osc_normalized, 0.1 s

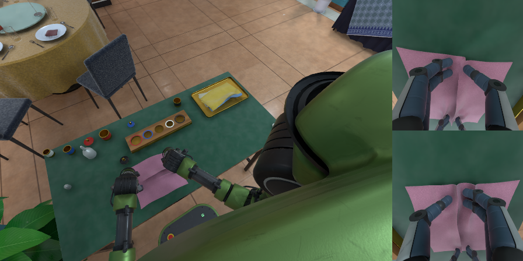R 403 -97 18, -1 0 -100, -100 5 1, 18, tips 0 -19 146, 12 18 147, -12 17 147. L 412 102 18, -1 0 -100, 100 -5 -1, 19, tips 0 19 146, 12 -17 147, -12 -16 147. Base. Head -32 60. Camera 86 -35 902, 42 -27 -87, -53 -85 0

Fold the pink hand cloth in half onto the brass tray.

[0.000, 0.000, 0.000, 0.000, 0.000, 0.000, 0.88, 0.000, 0.008, 0.001, 0.000, -0.010, 0.001, 0.000, 0.000, 0.000, -0.004, 0.000, 0.004, 0.000, 0.000, 0.000, 0.63, 0.000, 0.000, 0.000, 0.000, 0.000, 0.000, 0.000, 0.000, 0.000, 0.000, 0.000, 0.000, 0.000, 0.000]
